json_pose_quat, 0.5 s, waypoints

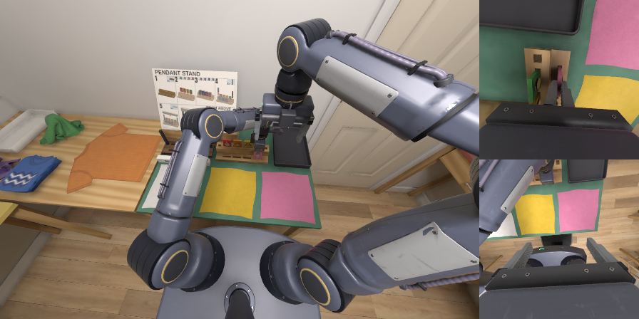R 370 -75 421, 0 0 -100, 0 -100 0, 110. L 572 -45 90, 0 0 -100, -100 0 0, 7. Base. Head 5 55. Camera 45 6 759, 57 5 -82, 9 -100 0
{"right": {"position": [0.370, -0.075, 0.421], "rotation": [0.000, -1.000, 0.000, 0.001], "gripper": 0.110}, "left": {"position": [0.572, -0.045, 0.090], "rotation": [0.003, 0.708, -0.706, 0.000], "gripper": 0.007}, "base": [0.000, 0.000, 0.000], "head": [0.089, 0.959]}

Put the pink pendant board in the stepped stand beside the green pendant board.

{"right": {"position": [0.370, -0.076, 0.421]}, "left": {"position": [0.572, -0.046, 0.078], "rotation": [0.003, 0.708, -0.706, 0.001], "gripper": 0.005}, "head": [0.089, 0.958]}
